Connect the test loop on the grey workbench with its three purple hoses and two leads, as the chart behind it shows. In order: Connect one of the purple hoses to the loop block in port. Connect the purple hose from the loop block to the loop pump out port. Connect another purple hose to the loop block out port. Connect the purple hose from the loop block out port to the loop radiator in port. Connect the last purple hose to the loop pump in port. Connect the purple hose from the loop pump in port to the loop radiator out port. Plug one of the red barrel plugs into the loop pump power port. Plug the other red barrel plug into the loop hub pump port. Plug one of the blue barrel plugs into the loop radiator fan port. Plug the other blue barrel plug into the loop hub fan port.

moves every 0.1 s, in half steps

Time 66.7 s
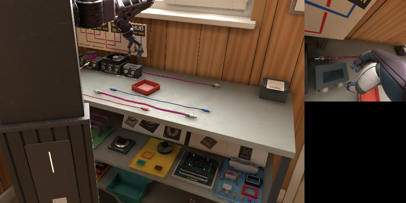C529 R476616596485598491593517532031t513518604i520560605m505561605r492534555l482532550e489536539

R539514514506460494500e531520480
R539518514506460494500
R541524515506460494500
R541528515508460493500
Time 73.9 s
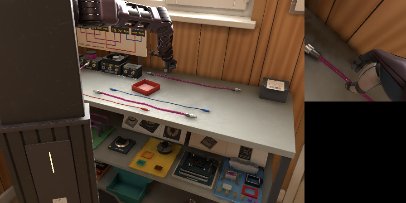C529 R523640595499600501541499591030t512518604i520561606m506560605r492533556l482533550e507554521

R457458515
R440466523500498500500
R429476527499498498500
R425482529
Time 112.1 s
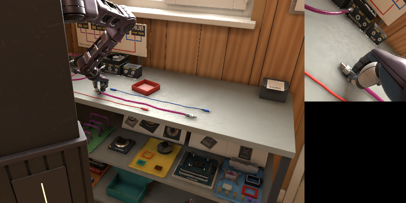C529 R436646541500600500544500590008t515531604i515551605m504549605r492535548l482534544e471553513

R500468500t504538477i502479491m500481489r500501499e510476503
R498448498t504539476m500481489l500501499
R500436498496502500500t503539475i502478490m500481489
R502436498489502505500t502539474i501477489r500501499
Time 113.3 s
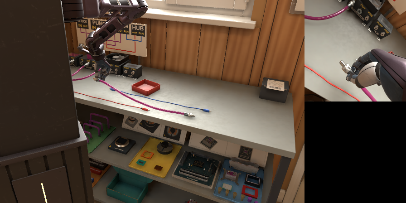C529 R437629539483593466542538582007t518531604i519552606m505549605r492536547l482535542e482538509

R505498487493504505500
hold
R501500494498500500500
hold
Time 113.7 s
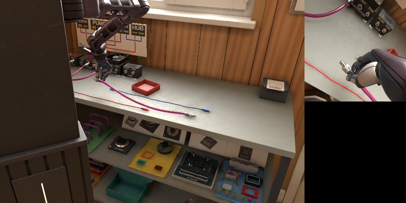C529 R438629538480591463542542580007t518531604i519552606m505549605r492536547l482535542e484538508

hold
hold
B502501500
B508503500
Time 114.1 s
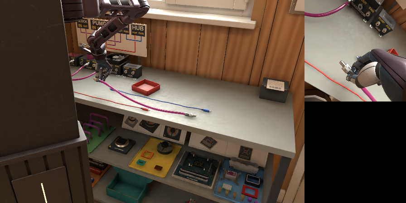C529 R438629538480591463542542580007t517531604i519552606m505549605r492536547l482535542e483538509

B517506500
B527509500
B537512500
B546515500
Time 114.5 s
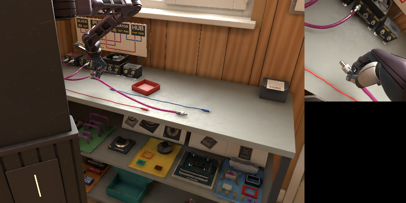C529 R428629547480591463542542580007t517531604i519552606m505549605r492536547l482535542e475538516

B552517500
B557519500
B563521500
B566522500
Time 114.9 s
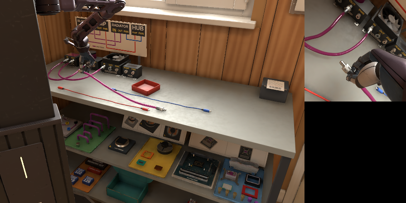C529 R410629566480591463542542580007t517531604i519552606m505549605r492536547l482535542e458538534

B566522500
B565522500
B564522500
B560520500
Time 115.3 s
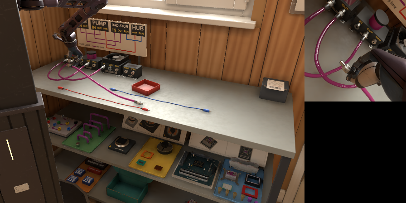C529 R389629587481591463542542580007t517531604i519552606m505549605r492536547l482535542e437538555

B555518500
B549516499
B542514499
B532511500
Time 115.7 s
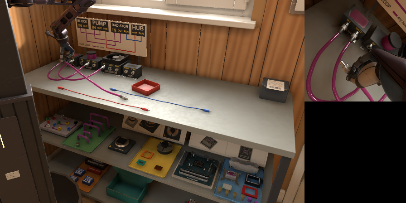C529 R375629602481591463543542580007t517531604i519552606m505549605r492536547l482535542e422538571

B523508501
B514505500
hold
hold
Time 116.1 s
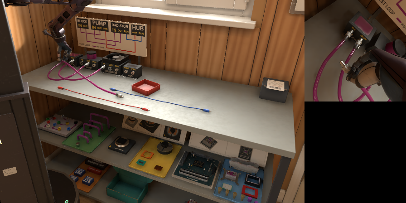C529 R371629606481591463543542580007t517531604i519552606m505549605r492536547l482535542e417538576

hold
hold
hold
hold
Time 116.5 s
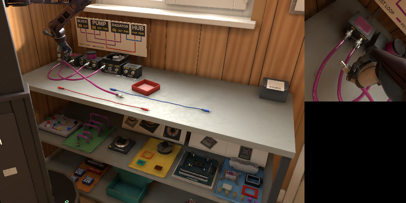C529 R371629605481591463543542580007t517531604i519552606m505549605r492536547l482535542e417538576

hold
hold
R500498498502506500500
R502498498502514498500
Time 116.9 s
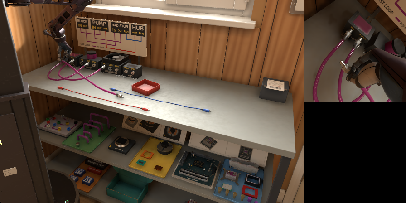C529 R371629605480591464545541579007t517531604i519552606m505549605r492536547l482535542e417538576

R505498495502524498500
R505500495504532498500
R507500493503536496500
R505498493503538496500
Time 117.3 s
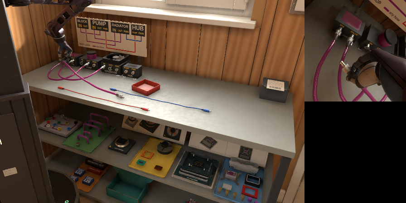C529 R373629605475592471562539568007t517531604i519552606m505549605r492536547l482535542e417538576

R505498493503540496500
R507498495503540496500
R507498495503538496500
R507500495503538494500
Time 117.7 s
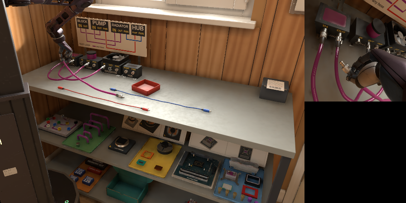C529 R374629604470594481580535549007t517531604i519552606m505549605r492536547l482535542e417539576

R507502493503538494500
R507502493501538494500
R507502495501540494500
R507502495501540494500
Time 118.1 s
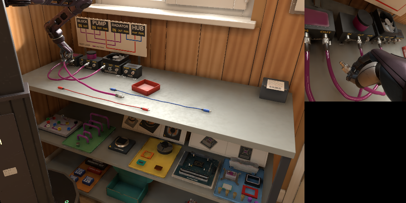C529 R376630604471595491592531526007t517531604i519552606m505549605r492536547l482535542e415540577

R507504495501540494500e489500507
R509506495499538494500
R509506495499538494500
R509506495499538494500
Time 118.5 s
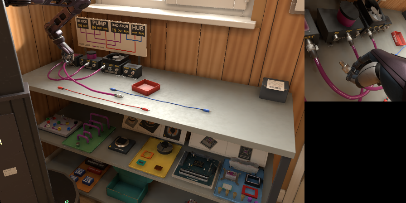C529 R378631603473596497596528503007t517531604i519552606m505549605r492536547l482535542e413541578

R511508495499540494500
R511510495500540496500e489500507
R512510497498538496500e485498510
R512508499497538494500e487500508
